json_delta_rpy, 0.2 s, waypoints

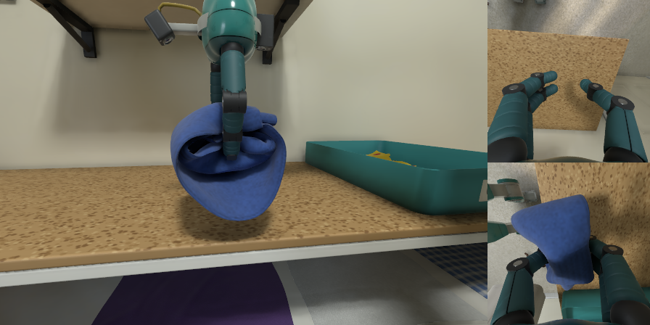R 428 -35 872, 0 1 -100, 100 0 0, 16, tips 0 -21 145, 12 12 146, -12 12 146. L 447 385 915, -1 0 -100, 0 100 0, 34, tips 0 26 145, 12 -25 146, -12 -25 147. Base. Camera 180 -14 897, 97 -14 -19, -15 -99 0

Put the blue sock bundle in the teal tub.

{"right": {"position": {"x": 4.3, "y": -11.6, "z": 18.1}, "rotation": {"roll": -0.1, "pitch": 0.1, "yaw": 0.0}, "grip": 0.12, "thumb": {"thumb_x": 0.0, "thumb_y": 0.6, "thumb_z": 0.3}, "index": {"index_x": 0.0, "index_y": -1.3, "index_z": -0.3}, "middle": {"middle_x": 0.0, "middle_y": -0.7, "middle_z": -0.7}}, "left": {"position": {"x": 0.0, "y": 0.1, "z": 0.3}, "thumb": {"thumb_x": 0.0, "thumb_y": -0.1, "thumb_z": -0.1}, "index": {"index_x": 0.0, "index_y": -0.1, "index_z": -0.1}, "middle": {"middle_x": 0.0, "middle_y": -0.3, "middle_z": -0.4}}, "base": {"forward": 0.0, "left": 0.1, "turn_left": 0.0}}
